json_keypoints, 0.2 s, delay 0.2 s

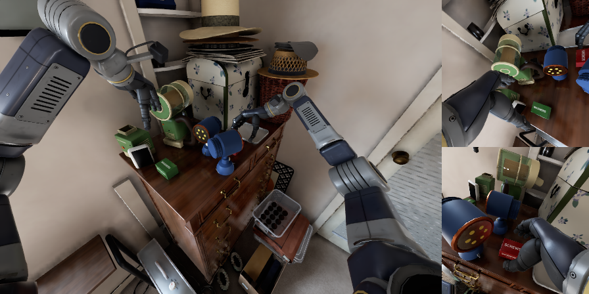R 632 -165 104, -18 37 -91, 70 70 15, 72, tips 15 3 124, 21 90 126, 4 90 125, -12 91 122, -28 92 108. L 543 135 250, 2 0 -100, -100 -1 -2, 96, tips 15 12 123, 21 -106 124, 4 -106 125, -13 -107 122, -28 -104 102. Camera 122 -38 448, 78 -6 -62, -9 -100 -2
{"right": {"points": [653.3, -209.6, 213.1, 599.7, -197.4, 97.0, 663.6, -132.8, 110.6], "thumb": [15.0, 3.3, 124.4], "index": [21.0, 90.1, 125.5], "middle": [4.0, 90.4, 125.3], "ring": [-12.4, 90.8, 121.7], "little": [-27.8, 92.1, 108.2]}, "left": {"points": [541.4, 134.6, 370.0, 485.2, 134.2, 249.1, 601.2, 135.0, 250.9], "thumb": [15.1, 12.0, 123.1], "index": [21.1, -105.7, 124.2], "middle": [4.0, -106.2, 125.3], "ring": [-12.5, -106.9, 121.5], "little": [-28.1, -104.4, 102.2]}}

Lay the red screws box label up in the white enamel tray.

{"right": {"points": [682.1, -200.9, 202.2, 628.6, -188.6, 86.0, 688.0, -120.1, 102.4], "thumb": [15.2, 3.0, 124.3], "index": [21.0, 90.3, 125.5], "middle": [4.0, 90.2, 125.3], "ring": [-12.5, 90.4, 121.7], "little": [-27.8, 92.2, 108.4]}, "left": {"points": [541.0, 135.0, 370.0, 484.8, 134.5, 249.2, 600.8, 135.2, 250.9]}}
